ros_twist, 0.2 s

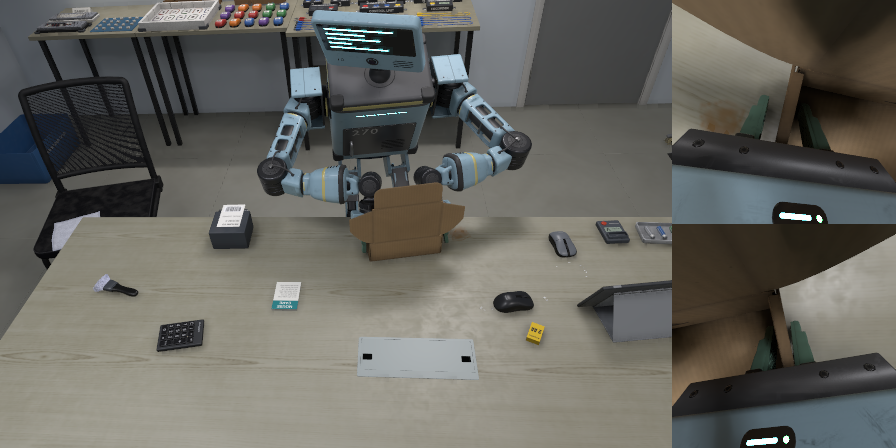R 547 -94 23, 41 -9 -91, 4 -99 12, 19. L 539 130 21, 40 13 -91, 5 -99 -12, 40. Base. Camera 1717 -208 1169, -75 1 -66, 7 100 -6

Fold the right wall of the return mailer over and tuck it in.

right_twist: {linear: {x: -0.001, y: 0.000, z: 0.003}, angular: {x: -0.02, y: -0.02, z: 0.00}}
right_gripper: {position: 0.015}
left_twist: {linear: {x: 0.000, y: 0.000, z: 0.000}, angular: {x: 0.00, y: 0.00, z: 0.00}}
left_gripper: {position: 0.040}
cmd_vel: {linear: {x: 0.000, y: 0.000}, angular: {z: 0.00}}
